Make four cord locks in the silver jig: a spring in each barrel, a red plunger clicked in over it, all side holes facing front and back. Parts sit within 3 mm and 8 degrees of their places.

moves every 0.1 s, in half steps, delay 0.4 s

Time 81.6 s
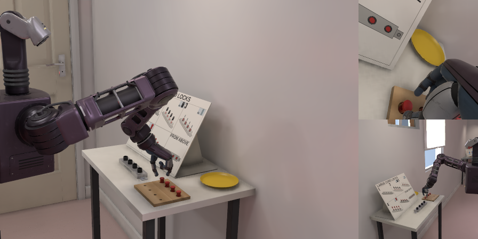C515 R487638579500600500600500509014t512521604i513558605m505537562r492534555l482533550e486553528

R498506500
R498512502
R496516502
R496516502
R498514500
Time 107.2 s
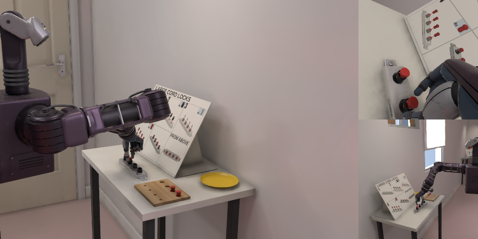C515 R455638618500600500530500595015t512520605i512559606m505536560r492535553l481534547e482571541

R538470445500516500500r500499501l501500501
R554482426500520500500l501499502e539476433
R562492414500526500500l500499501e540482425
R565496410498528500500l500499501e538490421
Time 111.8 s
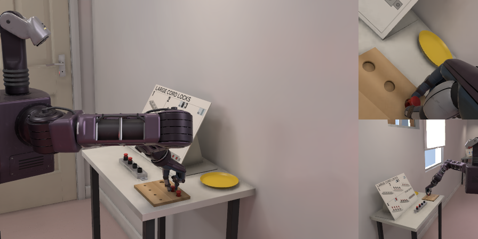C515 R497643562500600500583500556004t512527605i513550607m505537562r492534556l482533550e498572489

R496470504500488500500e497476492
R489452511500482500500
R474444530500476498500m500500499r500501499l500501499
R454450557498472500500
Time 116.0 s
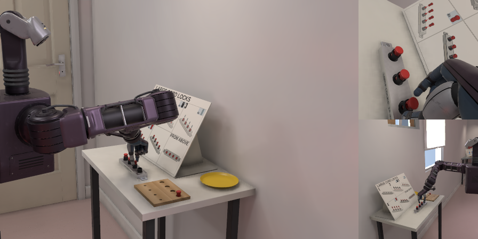C515 R461638608501600501528499596015t513520605i513558606m505537561r492534555l482533549e488569532

R495504480
R497512488e505502492
R498516496e502504498
R498516498
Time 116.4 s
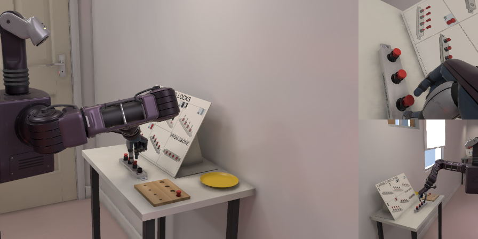C515 R460634605501600500528500596015t513520605i513558606m505537562r492534555l482533550e489566529

R498520498
R498524498
hold
R498514498
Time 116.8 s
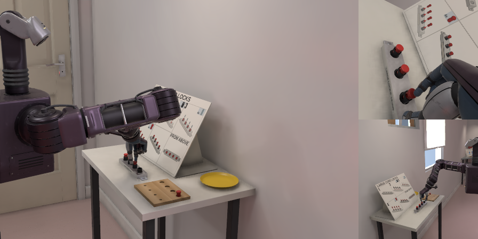C515 R460635603500600501527499596015t513520605i512558605m505537562r492534555l482533550e490567528

R498504500
R500494506
R499488514
R500492522
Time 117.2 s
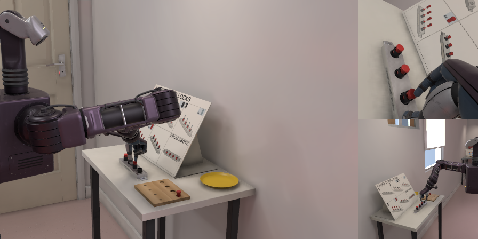C515 R460636603501600502528498596015t513520605i512558605m505537562r492534555l482533550e490568528

R500504526
R499516518
R499520508
R498514502
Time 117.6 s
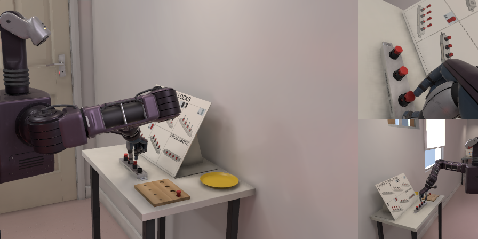C515 R461634605500600500528500596015t513520605i513558605m505537562r492534555l482533550e489566530

R498506500
hold
hold
Rt500506500i500494500
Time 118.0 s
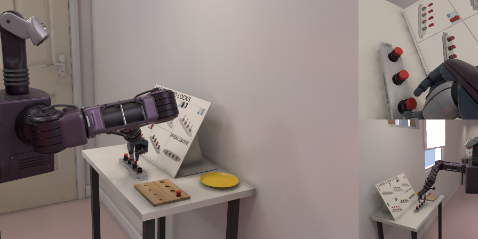C515 R461638608500600500528500596015t513520605i513558605m505537562r492534555l482533550e488569532

hold
Rt500506500i500494500
Rt500505500i501494500
Rt500505500i501494500
Rt500504499i501495499
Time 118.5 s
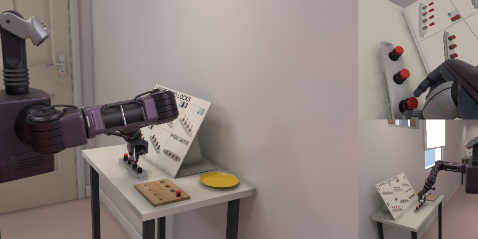C515 R461638608500600500528500596009t513524605i513554606m505537562r492534555l482533550e488569532

Rt501505498i501495498m500500498r500500498l501501499
Rm500500497l501501498
R498498500r500500498
R498494500m500500498r500500498l500500498
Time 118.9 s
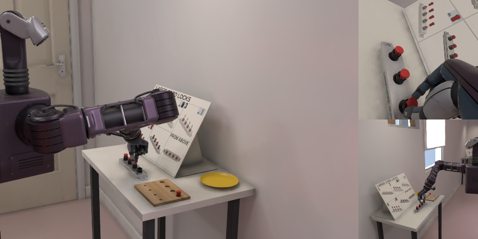C515 R461638608500600500528500596005t513526605i513552606m505537562r492534555l482533550e488569532

hold
R498496500
hold
hold
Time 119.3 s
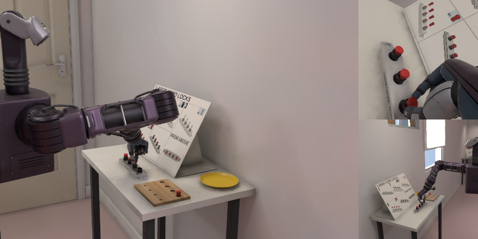C515 R461638608500600500528500596005t513526605i513551606m505537559r492534553l482533547e488569532

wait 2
R498502502500502500500
R498506502500504500500
hold
R496502500
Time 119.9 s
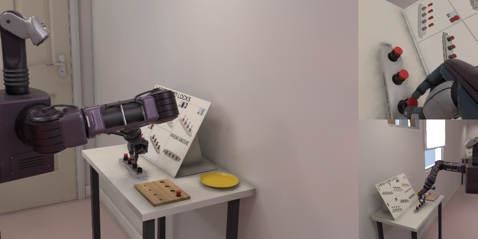C515 R461637608500600500528500596005t513526605i513551606m505537558r492534552l482533547e488569532

hold
hold
hold
Rt500502499i500498499
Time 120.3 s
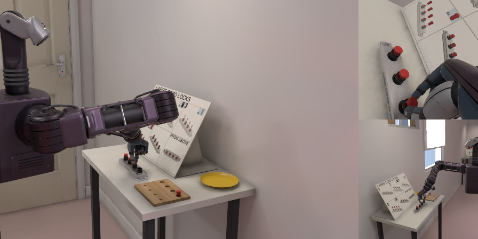C515 R461638608500600500529500596005t513526605i513551606m505537558r492534552l482533547e488569532

Rt501500500i500499500
Rt500498500i500502500
Rt500496500i500504500
Rt500494500i500507500m500500501r500500501l500500501
Rt500496500m500500502r500500502
Ri500503500m500499503l500500501
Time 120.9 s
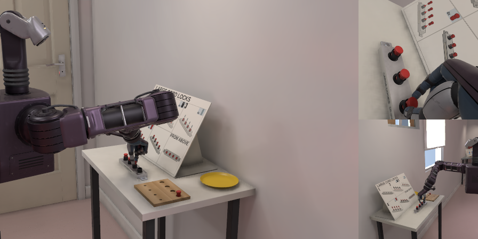C515 R461638608500600500529500596006t513525604i513552606m505537558r492534552l482533547e488569532

Ri499500500m500500503r500500502l500500501
R498492500l500500501e498486500
R498480498l500500501
R509470485r500500501l500500501
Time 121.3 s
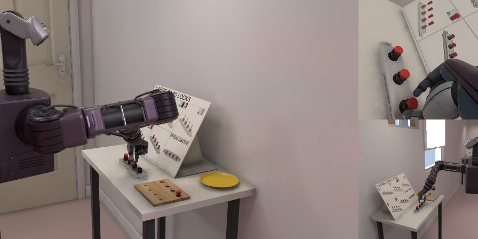C515 R461638608500600500529500596015t513520605i513559606m506537560r492534553l482533548e488569532

R531466458l500500501
R551472432
R565484410e538482396
R571494403e532488388
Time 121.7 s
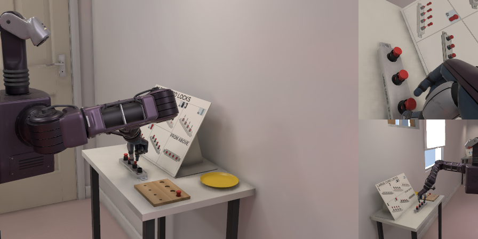C515 R461636608500600500529500596015t513520604i512558606m506537562r492534555l482533549e488566531

R573498401500498500500e525492381
R571500403
R571500403
R571500403
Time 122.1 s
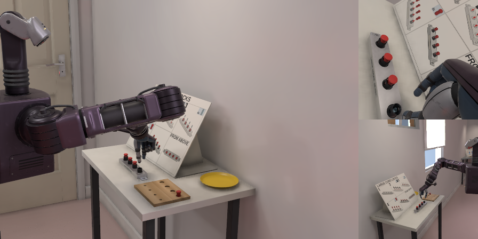C515 R472631593500600500529500596015t513520604i512558606m506537562r492534555l482533549e495563512

R571500403
R567508409498498500500e486522393
R560520420e485540409
R544532441
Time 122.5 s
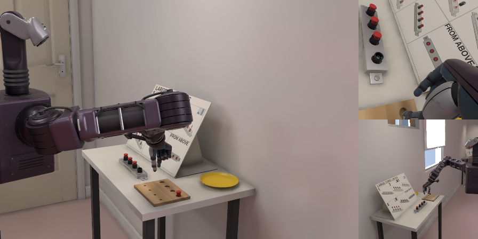C515 R487631573500600501528499596015t513520604i512558606m506537562r492534555l482533549e497563487

R524534468
R509526487
hold
hold
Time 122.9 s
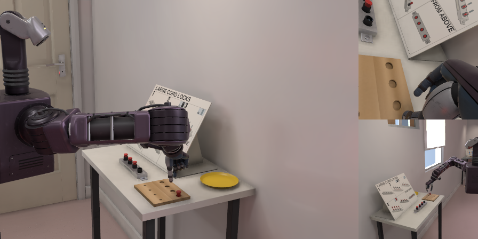C515 R500634556500600501528499596015t513520604i512558606m506537562r492534555l482533549e494569469

hold
R496506502
R496512502
R498516502
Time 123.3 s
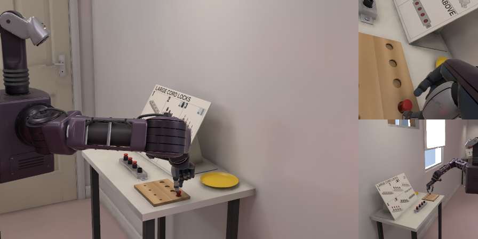C515 R502638553500600500528500596015t513520604i512558606m506537562r492534555l482533549e494571468

R498516502
R498514502
R498512502
hold
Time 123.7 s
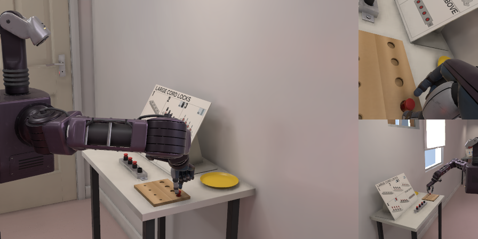C515 R502640553500600500528500596015t513520604i512558606m506537562r492534555l482533549e494572468

R498502500
hold
hold
hold
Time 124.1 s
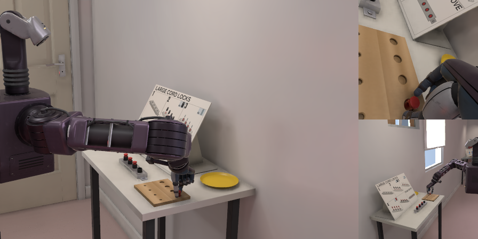C515 R502643553500600500527500596015t513520604i512558606m506537562r492534555l482533549e495573469

Rt500505500i501493500
hold
Rt500505500i501493500
Rt499504500i500493500
Rt499504500i500493500
Rt500502500i500496499
Rt501504498i502493497m500500499r500500499
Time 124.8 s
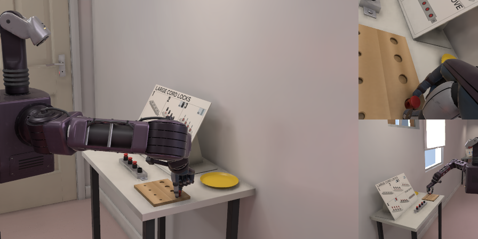C515 R502643553500600500528500596008t513524605i513552606m506537562r492534555l482533549e495573469

Rt501505498i501494497m500500497r500500498l501500499
R498498500r500500497l501500498
R498490500m500500497
R496480502r499500498l500500498
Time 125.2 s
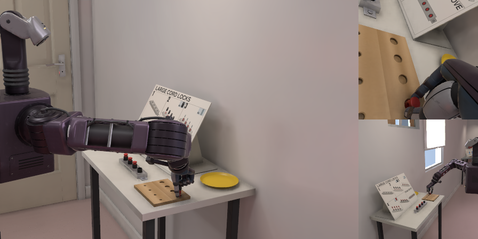C515 R502643553500600500528500596005t512525605i513549606m506537562r492534555l482533549e495573469

R491462507
R485448517
R465446542500498500500
R445456566e514472561
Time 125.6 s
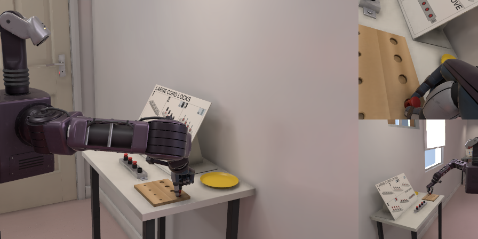C515 R502642553500600500528500596004t513526604i513548605m506537559r492534552l483533548e494572468

R434474583e518476586
R429488591500498500500e515486601
R425498591500498500500
R425500591
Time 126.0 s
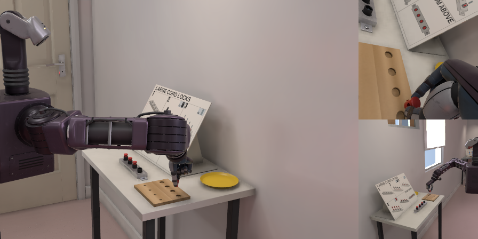C515 R498632558500600500527500596004t513526604i513548605m506537558r491534552l482533547e496568474

R425500591500498500500
R425500591e488500609
R430506583e483504601
R441514568e480512587
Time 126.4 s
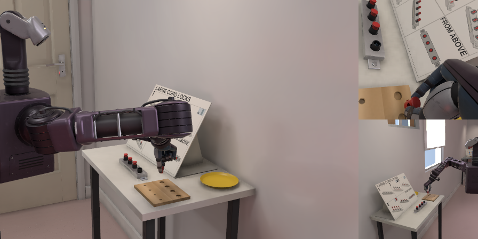C515 R484630576500600500526500597004t513526604i513548605m506537558r491534552l482533547e498566495

R463520543
R482520521502498498500
R491514507
hold
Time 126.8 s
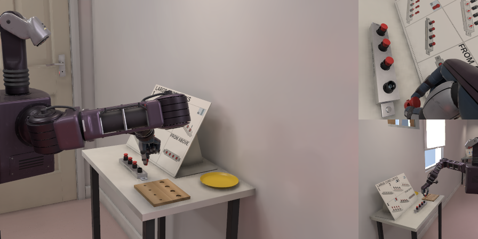C515 R470631593500600499525501597004t513526604i513548605m506537558r491534552l482533547e495567516

hold
hold
R498502500500506496500
R500504502501512490500
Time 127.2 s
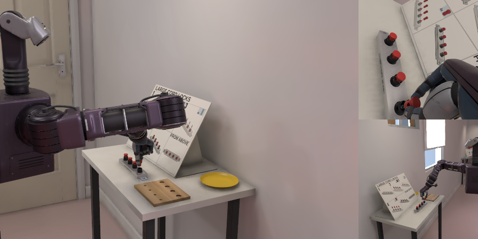C515 R466635598500600500524500597004t513526604i513548605m506537558r491534552l482533547e494570520

R498508504
R496514502
R496516500
R498512500
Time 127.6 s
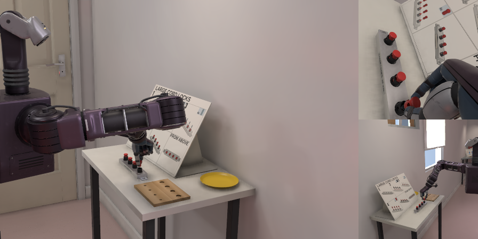C515 R467635598503600500528499596004t513526604i513548605m506537558r491534552l482533547e493570521

hold
R498502502
hold
hold
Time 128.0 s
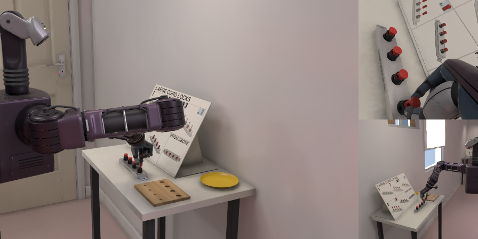C515 R466638598504600500530498596004t513526604i513548605m506537558r491534552l482533547e493572522

hold
Rt500502500i500498500
Rt501500500i500499500
Rt500498500i500502500
Rt500496500i500504500
Rt500493500i500510499m500500501r500500501l500500501
Rt500496500m500500502r500500502
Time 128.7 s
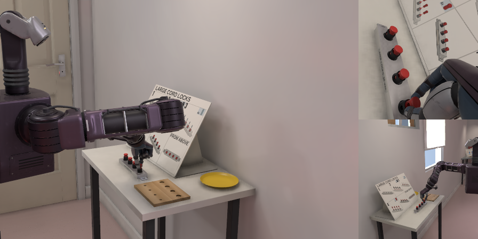C515 R467638598505600500529498596004t513526604i513549606m506537558r491534552l482533547e493573522

Rt500499500i500505500l500499502
Rm500500502r500500502
R498496500m500500502r500500502l500500501
R498488500l501500501
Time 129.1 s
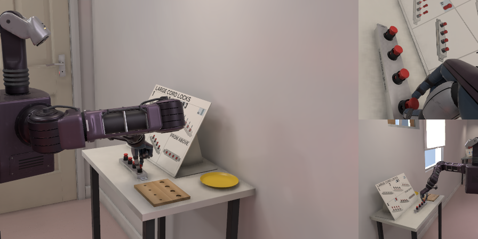C515 R467638598505600500529498596013t513521604i513555605m506537559r491534552l482533547e493573522

R498482498500500502500
R497478492500500504500
R495482486500500504500l500500501
R493490479500500504500
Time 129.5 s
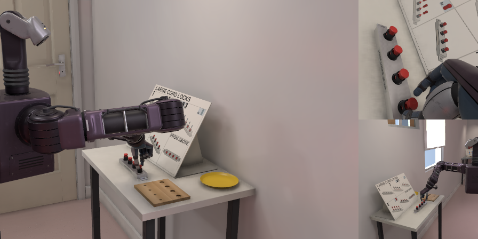C515 R467637598505600500529498596014t513521604i513558606m506537561r491534555l482533549e493572522

R496498478500500504500m500500501
R495504482e505496484
R497510488500500502500
R496516496
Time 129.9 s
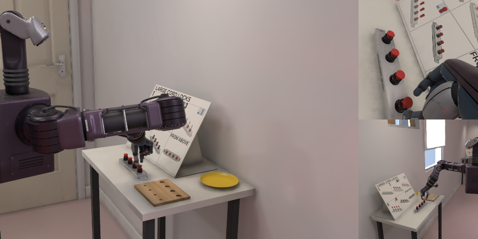C515 R466634596502600500530499596014t513521604i513558606m506537562r491534555l482532550e494570519

R496516500
R498518500i499500500
R498522500
R498524500
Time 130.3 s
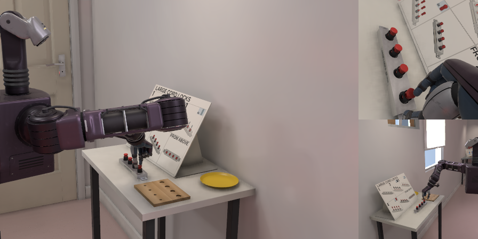C515 R466635593500600501529499596014t513521604i513558605m506537563r491534555l482533550e495570516

R498518498i500502501
R498508498
R500500502
R499490510i500502501
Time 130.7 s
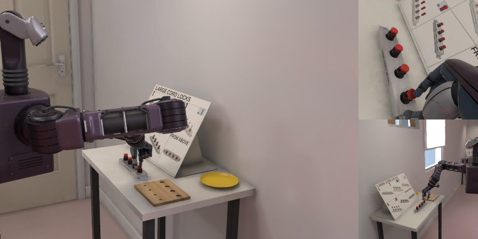C515 R466636593501600502529498596013t513521604i512557605m506537563r491534555l482533550e495572516

R501490518
R502498526498500500500
R502510524i500499499
R499518514
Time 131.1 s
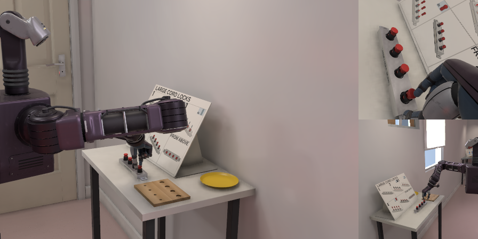C515 R466635594500600501530499596014t513521604i512558606m506537563r491534555l482533550e495571517

R498518504
R498510500
hold
hold
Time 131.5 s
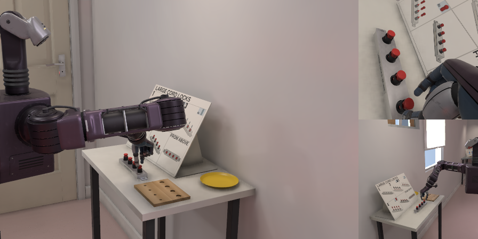C515 R466637598500600500529500596014t513521604i513558605m506537563r491534555l482533550e494572520

Rt500504500i500496500
hold
Rt500504500i500496500
Rt499504500i500496500
Ri500496500
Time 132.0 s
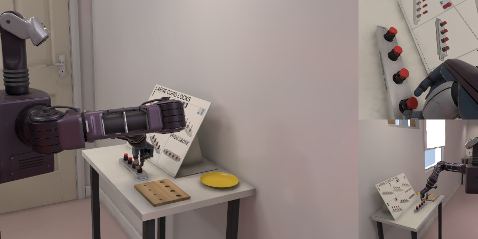C515 R466638598500600500530500596013t513522604i513557605m506537563r491534555l482533550e494573520

Rt500504500i501496500
Rt500502499i500498499
Rt501504499i501496499m500500498r500500498l500501498
Rt501505499i501495499m500500497l501500498
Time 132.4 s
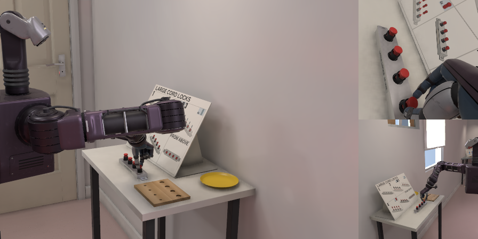C515 R466638598500600500530500596006t512526605i513553605m506537563r491534555l482533550e494573520

R498496500r500500497l501500498
R498494500m500500497l500500498
R498494500
hold
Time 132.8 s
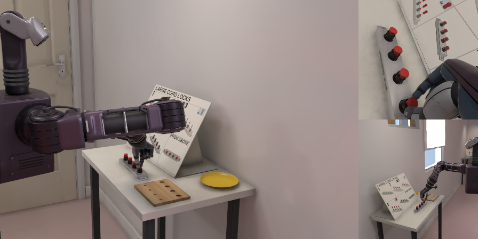C515 R466638598500600500530500596005t513527604i513552605m506537561r491534554l482533549e494573520

Rm500500499r500501499
hold
hold
R498502502500502500500
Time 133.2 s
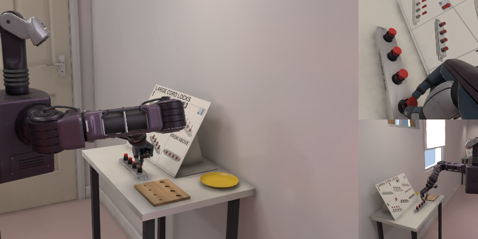C515 R466637598500600500530500596005t513527605i513552606m506537558r491534551l482533547e494572520

R498506502
hold
R496502500
hold
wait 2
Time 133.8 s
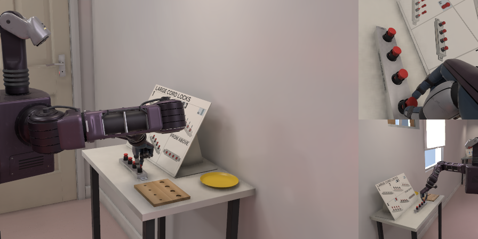C515 R467638598500600500530500595005t513527605i513552606m506537558r492535551l482533547e494573520

Rt500503499i500498499
Rt501500500i500499500
Rt500498500i500502500
Rt500496500i500504500
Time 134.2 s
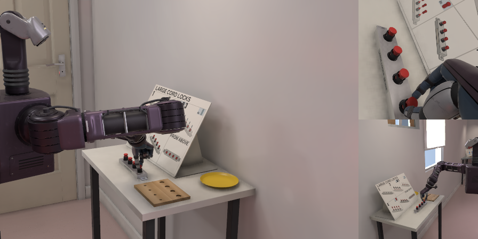C515 R466638598500600500530500595005t513527605i513552606m506537558r492535551l482533547e494573520

Rt500490500i500510500m500500501r500500501l500500501
Rt500492500m500500502r500500502
Ri500505500m500499504
Rr500500502l501500501
Ri499500500l501500501
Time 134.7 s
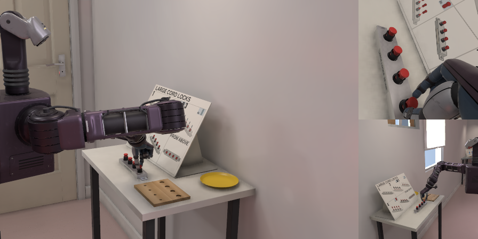C515 R466638598500600500530500595012t513522605i513557606m506537558r492534551l482533547e494573520

Rr500500502l501500501
R498494500500502500500l500500502
R498486500m499500501e498484502
R494470498500506500500r500499501l500500501
R488450495500508498500
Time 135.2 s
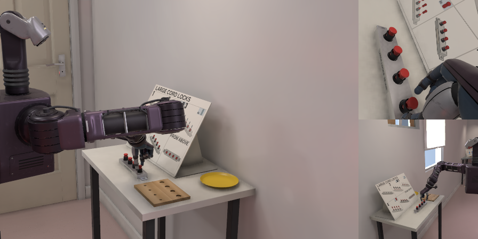C515 R466638598500600500530500595020t513517605i513562606m506536562r492534554l482533549e494573520

R473438484500510498500
R452434470500510500500
R440444464498510500500e490456505
R438458463498510500500e485454513
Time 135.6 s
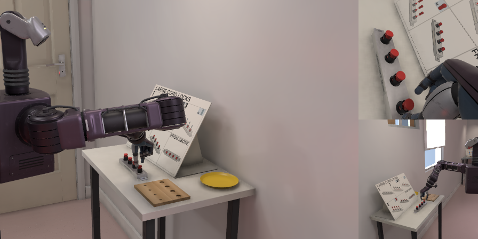C515 R466632597500600500534500594020t513517605i512562606m505536562r492534556l482533550e493569520

R448474470498508500500e483458517
R462484477500506500500e485464513
R479492486500504500500e489474507
hold
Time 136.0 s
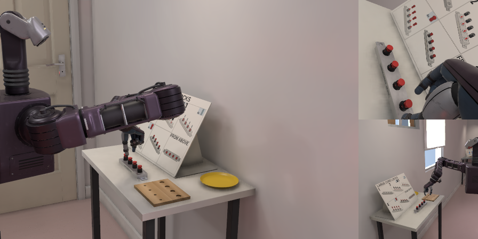C515 R456621591500600500540500591020t513517605i512562606m505536562r492533556l482533550e492560521

hold
hold
hold
hold
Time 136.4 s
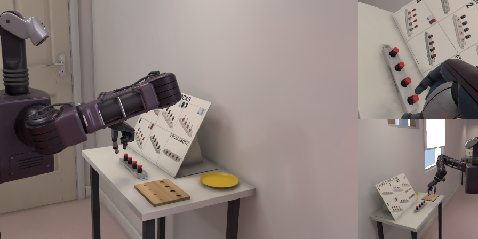C515 R451619587500600500543500590020t513517605i512562606m505536562r492533556l482533550e489555523

hold
hold
hold
hold
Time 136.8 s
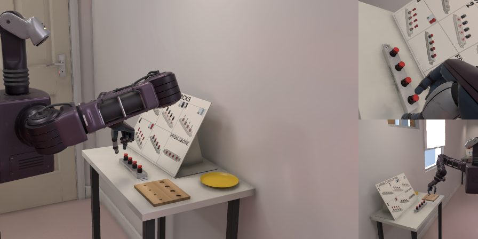C515 R451619587500600500543500590020t513517605i512562606m505536562r492533556l482533550e489555523

hold
hold
hold
